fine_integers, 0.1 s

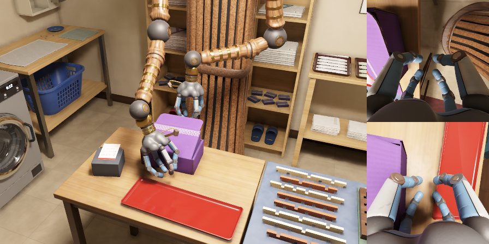R 683 38 56, 14 48 -87, 83 -53 -16, 45, tips 0 -32 179, 33 0 179, 0 33 179, -32 0 179. L 330 -6 114, 20 1 -98, -64 -76 -14, 45, tips 0 32 179, 32 0 178, 0 -32 179, -32 0 179. Base. Camera 1697 537 1026, -78 -32 -54, -38 92 0
68289,3801,5583,-24085,-12611,-5007,4526,0,-3229,17868,3252,27,17869,-46,3257,17901,-3239,-16,17859,32974,-615,11449,-28532,10582,-2861,4523,0,3244,17865,3165,2,17839,-33,-3239,17868,-3232,27,17898,0,0,0

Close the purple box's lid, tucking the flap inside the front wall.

68223,3845,5580,-24085,-12612,-5004,4533,0,-3153,17888,3346,1,17906,-46,3284,17910,-3327,25,17939,33334,-532,11873,-28608,10615,-2601,4586,0,3182,17876,3179,2,17835,-46,-3253,17864,-3266,26,17912,9,-1,0
